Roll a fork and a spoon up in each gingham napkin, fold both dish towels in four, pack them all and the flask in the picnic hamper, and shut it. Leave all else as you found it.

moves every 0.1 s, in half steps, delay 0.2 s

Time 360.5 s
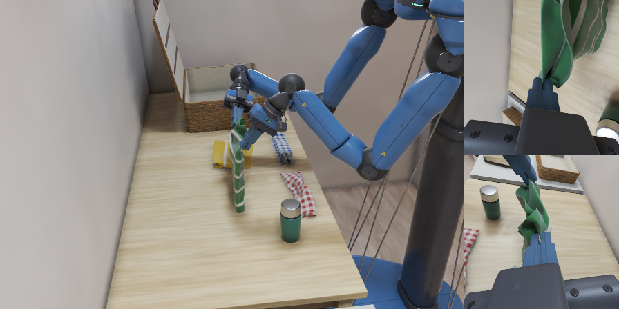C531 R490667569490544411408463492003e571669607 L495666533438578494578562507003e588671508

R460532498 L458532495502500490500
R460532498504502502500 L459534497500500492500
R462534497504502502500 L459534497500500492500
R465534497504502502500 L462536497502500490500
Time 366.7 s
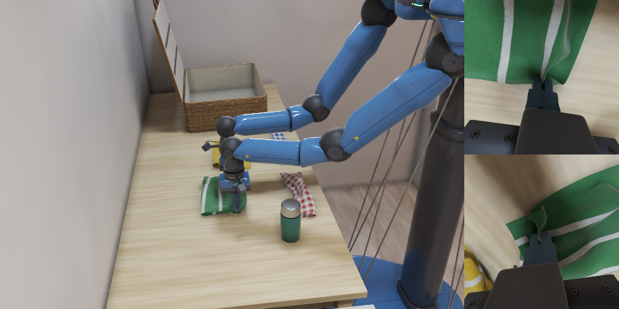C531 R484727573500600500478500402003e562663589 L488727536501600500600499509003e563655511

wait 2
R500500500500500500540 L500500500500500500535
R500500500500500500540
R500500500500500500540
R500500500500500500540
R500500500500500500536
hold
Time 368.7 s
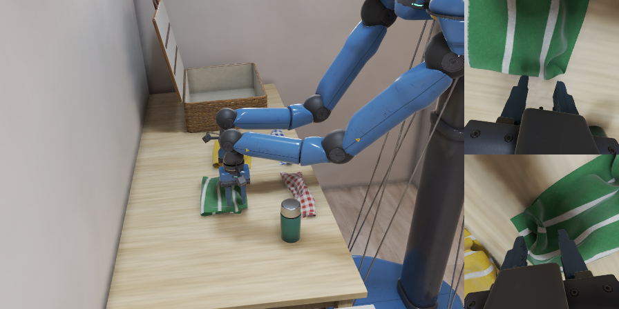C531 R484718573500600500467500406046e562664589 L488719536500600500600500509041e564656510

R500484494500538500500 L499482490
R502486493500538500500 L499484487
R503488492500536500500 L501486486
R503488492500536500500 L499488487
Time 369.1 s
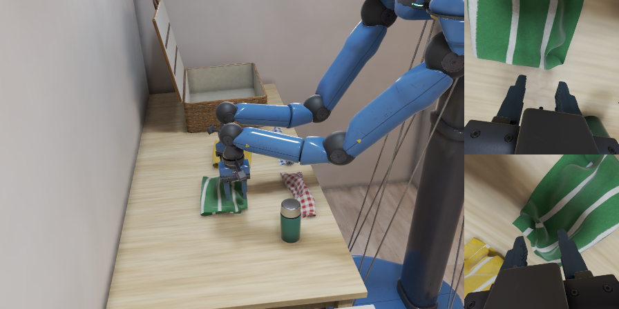C531 R484713572499600500441500419046e562663589 L488714534500600500600500509044e564657509

R503490492500538500500 L498490486
R503492489500538500500 L498490483
R502494487500538500500 L498492480
R503494486500538500500 L498494480
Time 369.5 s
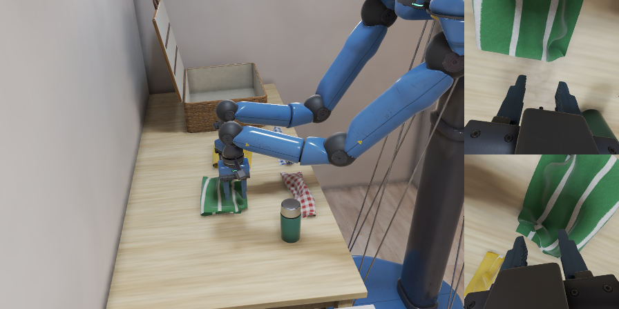C531 R485711570499600500421500439046e562663588 L488711531501600500600499509044e564657508

R505494485499536499500 L497494479
R505496487499536499500 L497496476
R505498487500534500500 L495496477
R503498486500530500500 L497498481
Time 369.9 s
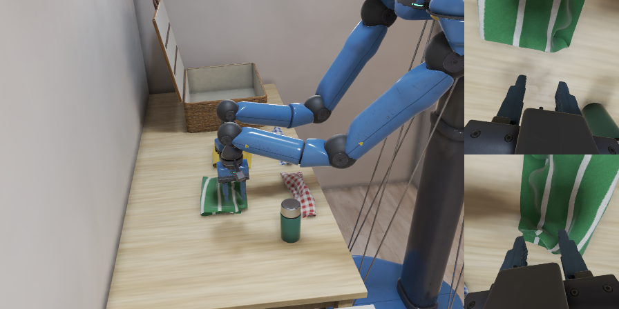C531 R485709566500600500405500467046e562663586 L487709526501600500600499509044e564658506

R503498489500524500500 L498498483
R503500492500518500500 L498500486
R502500496500510500500 L499500493
hold
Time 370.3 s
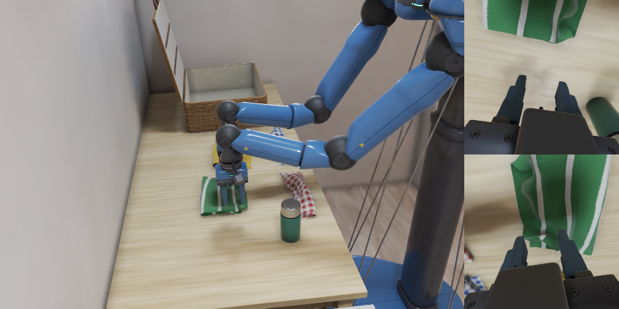C531 R486709564500600500401500487046e562663586 L487709522501600500600499509044e564658504

hold
hold
B502499500
B507495500
B513489499
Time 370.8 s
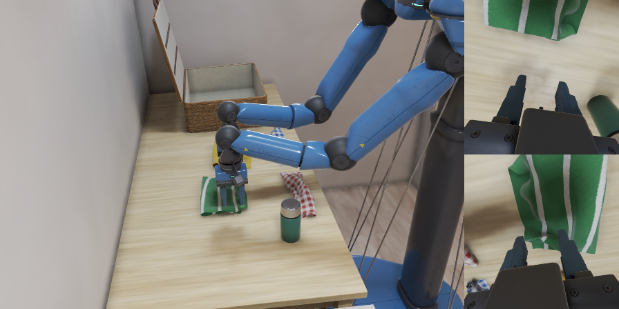C531 R486709564500600500400500491046e562663585 L486709521501600500600499509044e564658504

B519484499
R496504504 B524481499
B528479499
B528478498
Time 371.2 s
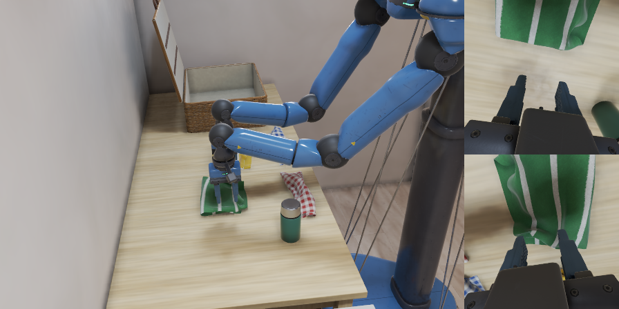C531 R479709568499600500400499491046e557663589 L480709525500600500600500508044e558658508

B526479498
B522482499
B518486500
B511491500
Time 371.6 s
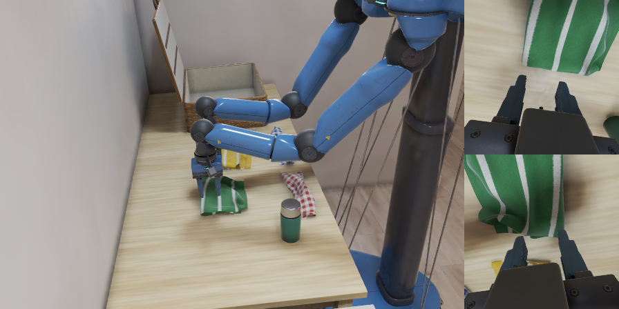C531 R466709578500600500400500492046e544663598 L466710535501600500600499508044e545658517

B505496499
hold
L503496497500500503500
hold
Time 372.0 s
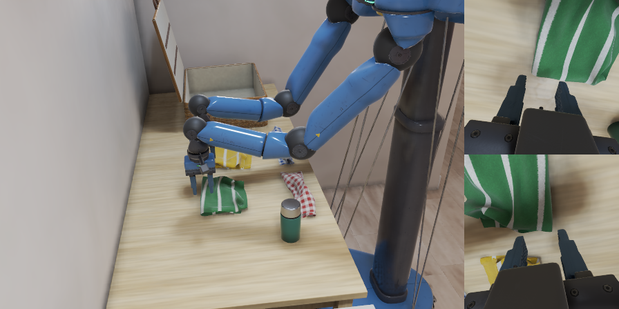C531 R462709581500600500400500492046e538663602 L462710538501600500600499508044e539658521

hold
hold
R496514493500502497504 L499514501500500497506
R497530481502504496500 L503530500502500496500
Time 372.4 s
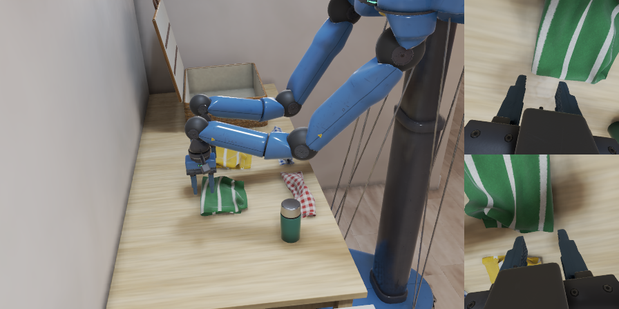C531 R462709581500600500400500492046e538663602 L462709538500600500600500508044e540658520

R495544474500508494500 L503544500500500494500
R495556477499508493500 L503556500500502492500
R498564486500506494500 L501562501
R497564494502502496500 L503564500500500497500
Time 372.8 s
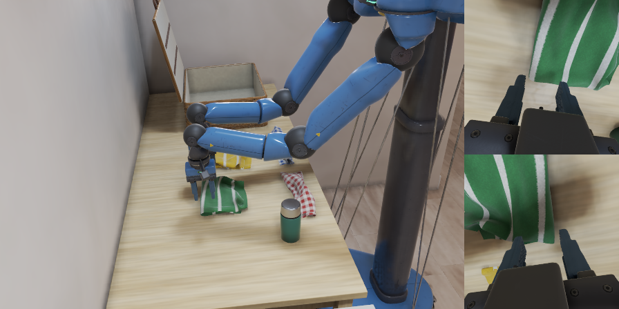C531 R461717577504600500400504496050e536661600 L462717538504600500600496508050e539657521

R500552500 L503550500500500497500
R501534499500500500500 L500534500
R503516500 L501516499
L501504499
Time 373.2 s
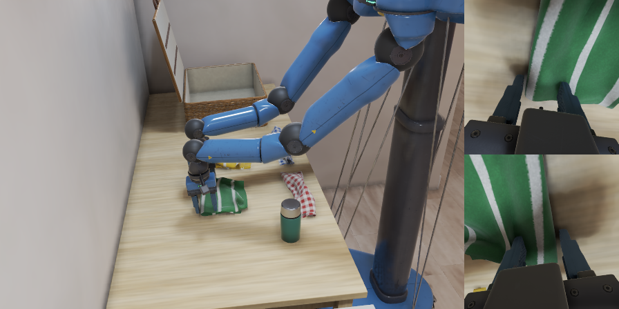C531 R461730575507600501400507498050e532658598 L463730538507600500599493507050e534653521

R500500500
hold
hold
hold
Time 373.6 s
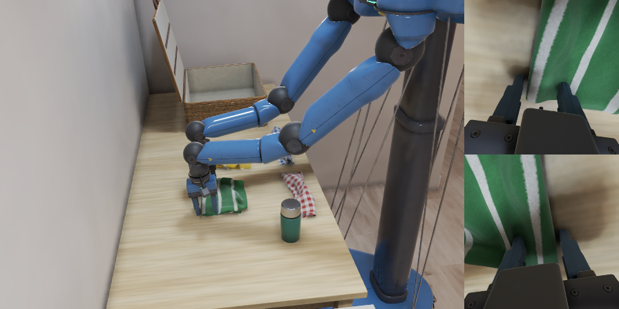C531 R461731575507600501400507498050e532658598 L463731538507600500600493507050e535654521

hold
hold
L501500499
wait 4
L500502500
R500502500 L500504500
R500504500 L501508501
R500504500 L501510501
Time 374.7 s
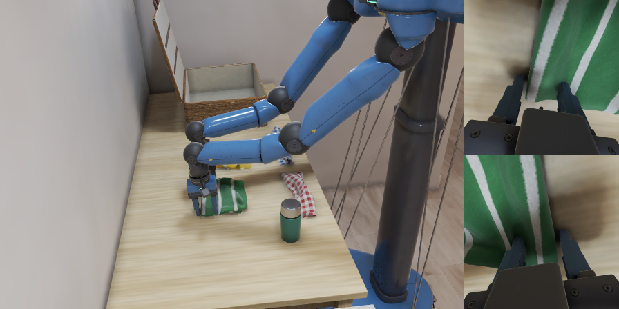C531 R461731575507600501400507498050e532658598 L463731538507600500600493507049e535654521

R500506500 L503512500
hold
hold
hold
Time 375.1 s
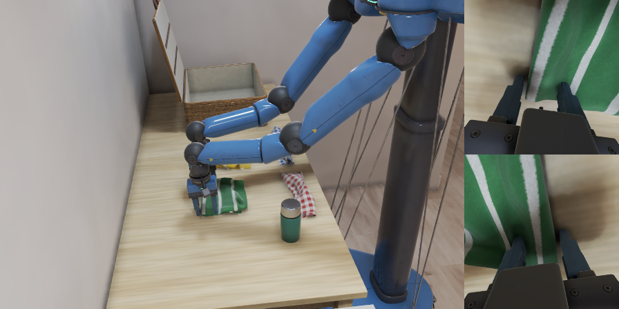C531 R461731575506600501400506498050e532658598 L463731538506600500600494507049e535654521

R500506500499500499497 L503510500500500497497
hold
hold
R500504500500500500497 L503508500500500497497
hold
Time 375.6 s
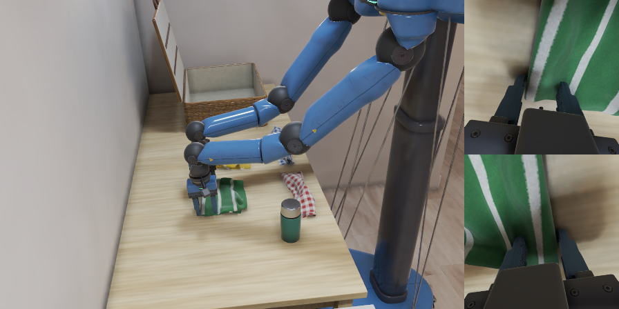C531 R461731575507600500400507498047e532658598 L463731538506600500600494507047e535654521

R500506500500500500497 L503508500500500497497
hold
R500506500500500500497 L503510500500500497497
hold
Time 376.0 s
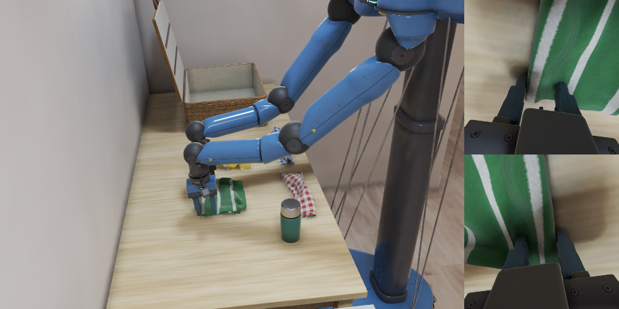C531 R461731575507600500400507498042e532658598 L462731538506600500600494507042e534653521

R497506500500500500497 L506508500501500499497
hold
R497506500500500500497 L503510500499500499497
hold
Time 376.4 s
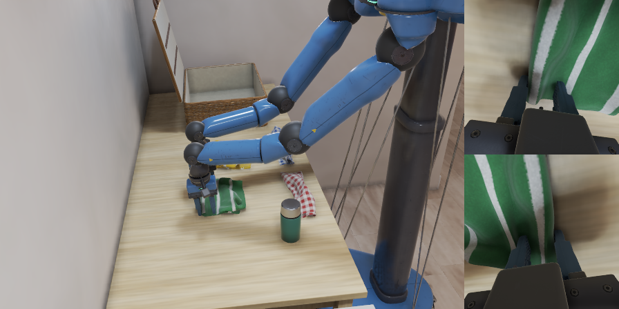C531 R461731575508600501400508498036e531657598 L463731538506600501600494507037e534653521

R499506501500500503497 L501510499501500499497
L501510499501500499500
R497506500500500500497 L501510499499500499497
R497508500
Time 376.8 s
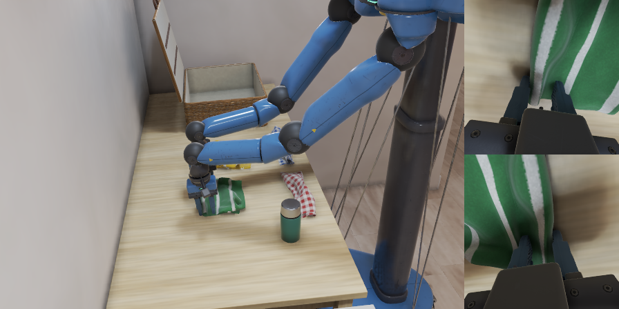C531 R461731575507600501400507498031e532658598 L463731538507600501600493507033e534653521

R497508500500500500497 L500508500500500500497
L500510500
R499508501499500501497 L500510500500500500497
hold
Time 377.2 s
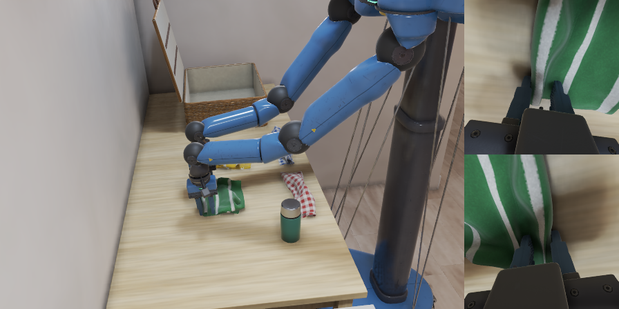C531 R461731575508600501400508498027e531657598 L463731538507600501600493507030e534653521

R500508500500500500497
hold
R500508500500500500497
hold
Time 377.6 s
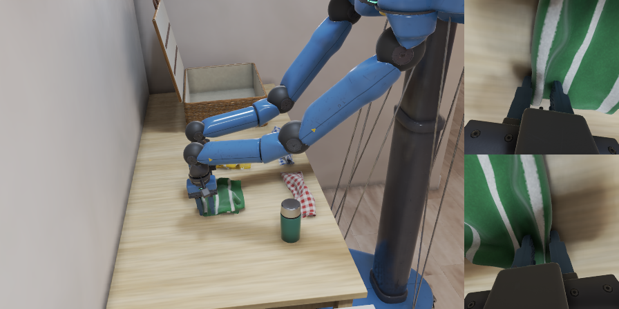C531 R461731575507600501400507498024e531657598 L463731538507600501599493507028e534653521

R501508501500500500497
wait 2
R501510501500500500490 L501510499500500500490
R501510501500500500490 L501510499500500500490
R503508503501500499493 L500510500500500500490
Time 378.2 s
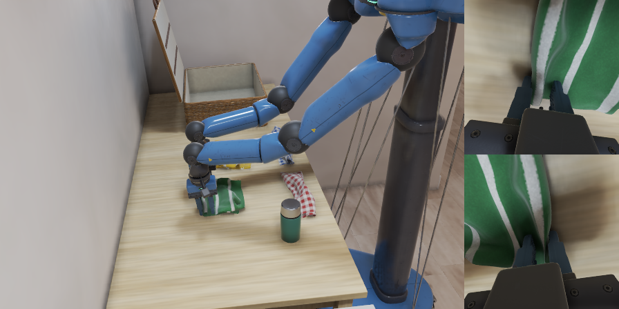C531 R461731575507600501400507498022e531657598 L463731538507600501599493507028e534653521

R501508501500500497493
R501510501499500499493 L503512500500500500490
R504510502500500500495 L504510499500500500490
R506512503501500499495 L504510499499500499492
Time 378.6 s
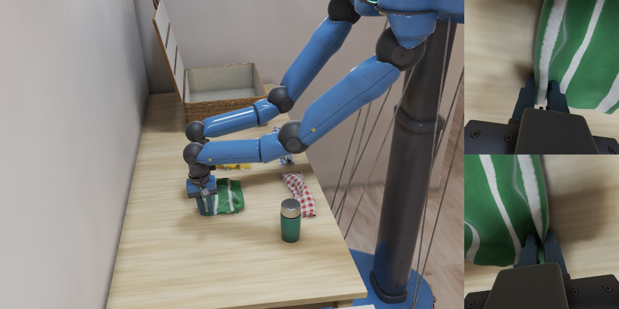C531 R461731575507600501400507498011e531657598 L463731538507600501600493507020e534653521

L504512499499500499493
L503512500499500499494
L503512500499500499494
L503512500500500500494
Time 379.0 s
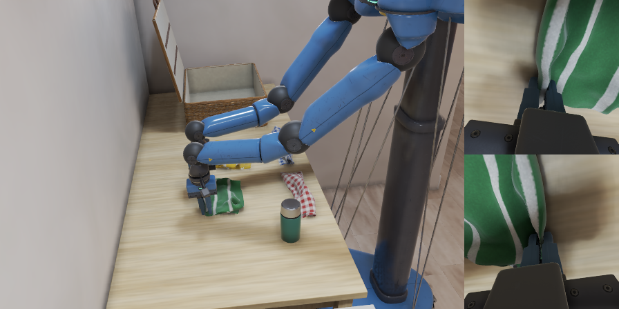C531 R461730575507600501400507498008e531657598 L463731538507600501600493507012e534653521

hold
hold
hold
hold
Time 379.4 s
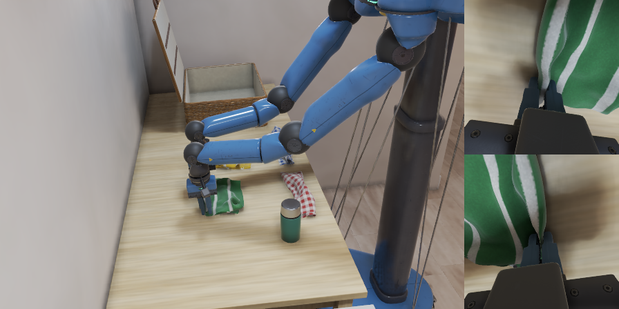C531 R461730575507600501400507498008e531657598 L463731538506600501600494507012e534653521

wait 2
R504500504500500503500 L504498499499500501500
R506484503498498507500 L506480500498498507500
R507466505498496513500 L506460500498498513500
R508446503499496517500 L508442500498498515500
R513440502499498520500 L513438502498498518500
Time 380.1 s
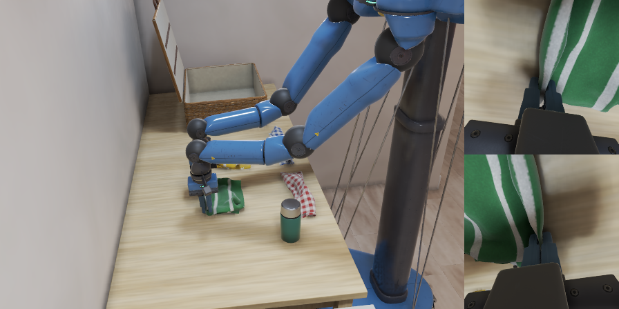C531 R461728575503600500400503497006e534660599 L463728538503600500600497508011e538656521

R514440501498498521500 L514440501498500521500
R514442501498500521500 L515440502498500521500
R517442501498500521500 L515442502498500521500
R518446502499500520500 L518448502499500520500
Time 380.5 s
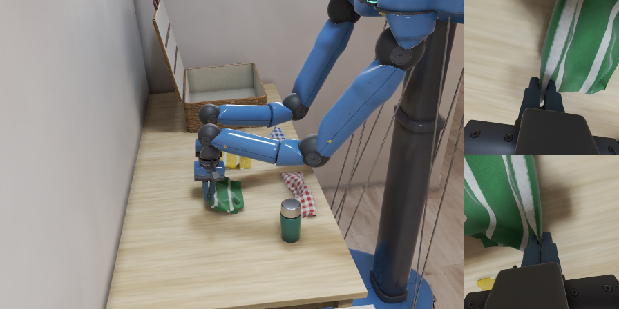C531 R464715576488599499401487495006e545667602 L466714538488599499599512509011e548664520

R518452502499500517500 L518454502499500517500
R517462501499500514500 L517462501499500514500
R514472501500500511500 L513472502498500510500
R508486500 L507486502498500507500
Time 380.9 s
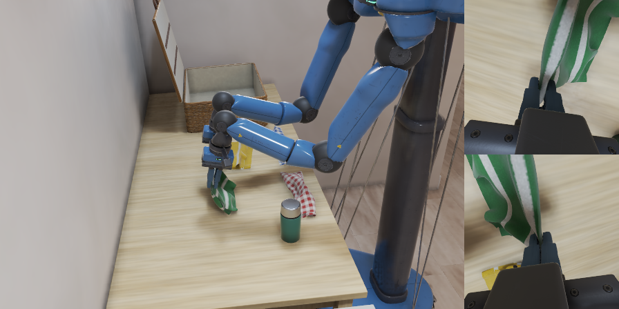C531 R467703576473596497404473495006e554671604 L469703539474596498596526509011e558669519

hold
R499502501500500500500
hold
R500500500
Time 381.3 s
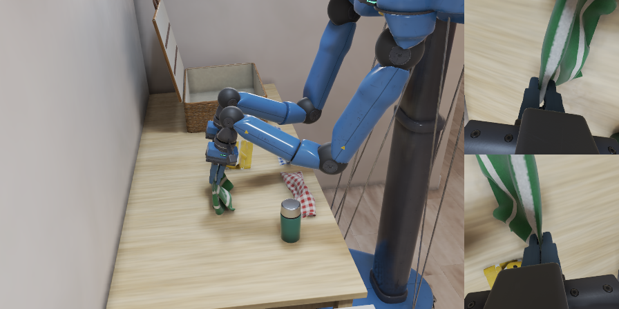C531 R469701576470595497405470495006e557672604 L471701539470595497595530508011e561671518

hold
hold
hold
hold
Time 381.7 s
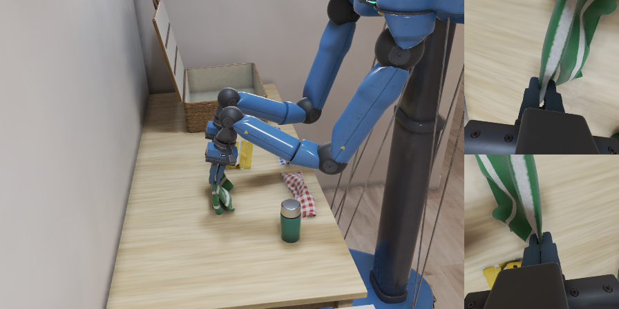C531 R469701576470595497405470495006e557672604 L471701539470595497595530508011e561671518

hold
hold
hold
hold
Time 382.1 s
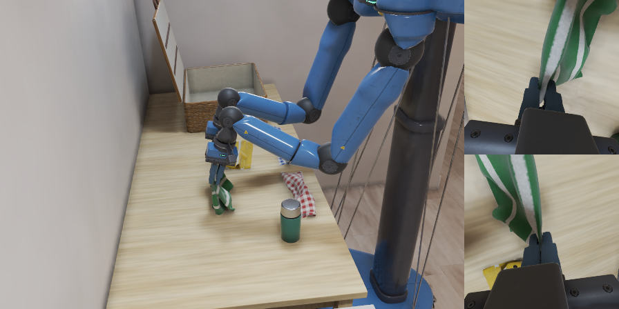C531 R469701576470595497405470495006e557672604 L471701539470595497595530508011e561671518

hold
hold
hold
hold
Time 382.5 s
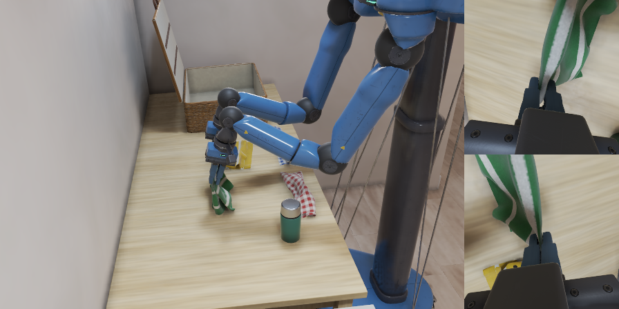C531 R469701576470595497405470495006e557672604 L471701539470595497595530508011e561671518

hold
hold
R501496501 L500496500
R503480506498500504500 L503480506500500503500
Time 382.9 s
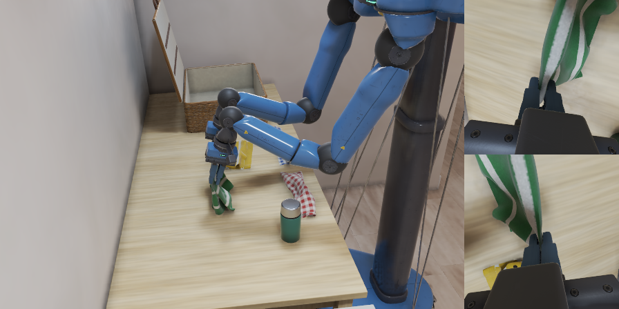C531 R469701576470595497405470495006e557672604 L471701539470595497595530508011e561671518

R505462512500500508500 L505462514498500507500
R508442523500500511500 L507444526500500511500
R509430533499500514500 L509430533499500514500
R507428537499500514500 L507428537499500514500
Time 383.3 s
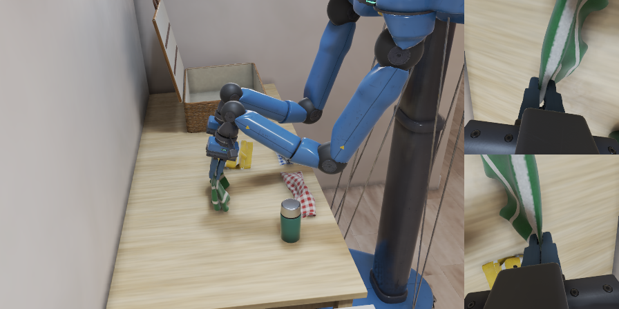C531 R470695578466594497406466495006e558673605 L471695541466594497594534508011e561670519

R505432538499500514500 L505432541499500514500
R504438543499500514500 L505438544498500513500
R504444545498500513500 L504442545498500513500
R502446550498500510500 L502446550500500511500
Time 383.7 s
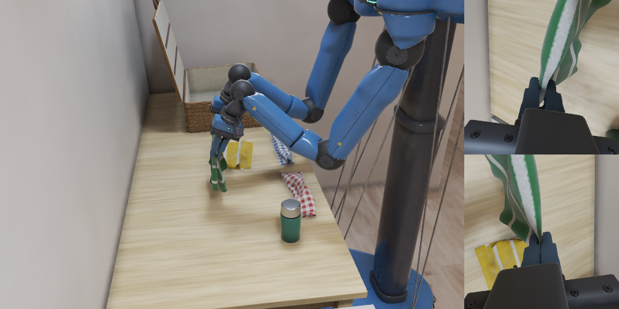C531 R471679586455589496411455495006e559673607 L473679550456590496589544508011e560670523

R503448554500500508500 L502448555498500510500
R502450558500502511500 L502450561498500510500
R499452564500502511500 L499454564500502508500
R499456569500500508500 L499456566501502510500
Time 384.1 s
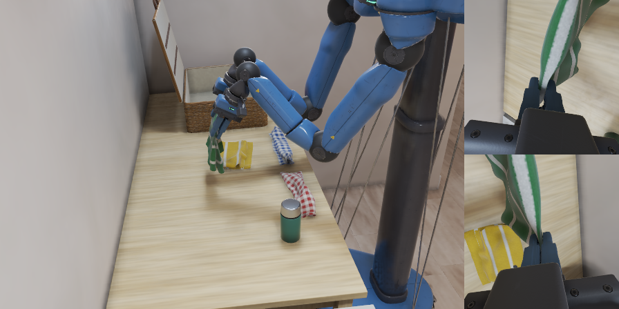C531 R472668598448585495415448496006e559673610 L473667561449586495585552508011e558667530

R497460571500500508500 L499458569500500511500
R497466568500500508500 L497464568500500508500
R496470564500500508500 L496470564500500508500
R496478552501500507500 L496478552
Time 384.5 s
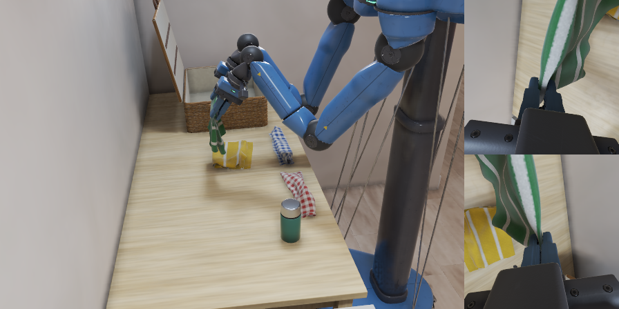C531 R471658613442581494419442497006e556673615 L473658576442582495581558507011e555662539

R498484540 L497484538498500504500
R499490520 L499490520500500503500
hold
hold
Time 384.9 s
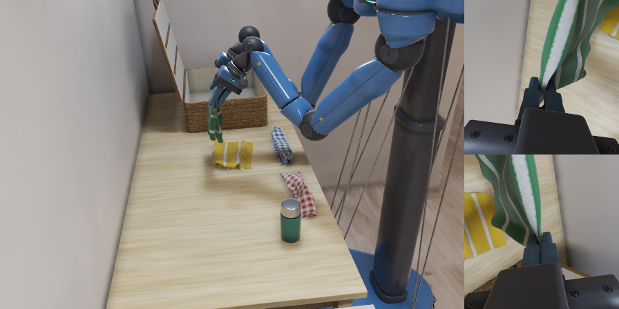C531 R471654624439579494421439496006e554672620 L472654587439579494579561507011e553658547

hold
R501500501499500501500
R501500501
hold
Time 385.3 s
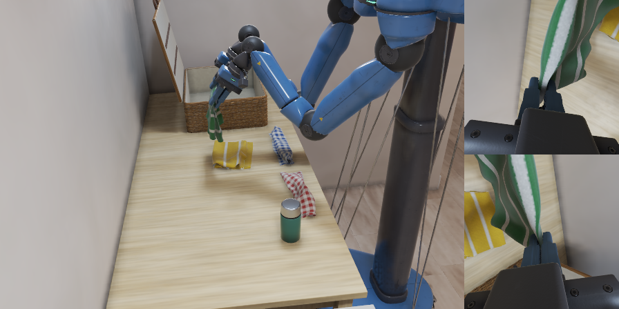C531 R471654623439579495421439496006e553672620 L472654586439579495579561507011e553657547

hold
B500499500
B500495500
B500489500
B500483500
